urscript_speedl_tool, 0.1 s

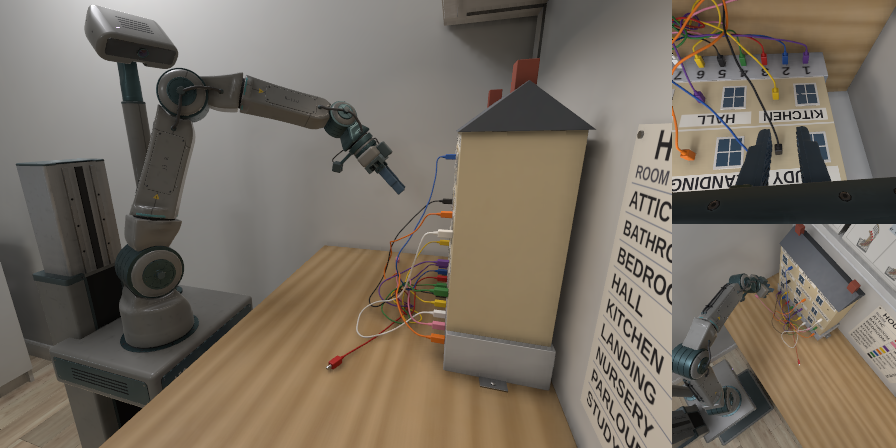R 156 136 830, 65 74 -16, 24 -1 97, 23. Base. Camera 1268, 0 26 96, 100 2 0

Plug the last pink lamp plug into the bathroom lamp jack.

speedl(in_tool([0.126, 0.094, -0.078, -0.64, 0.32, -0.77]), a=5)
rq_move(202)
set_base([0.000, 0.000, 0.00])
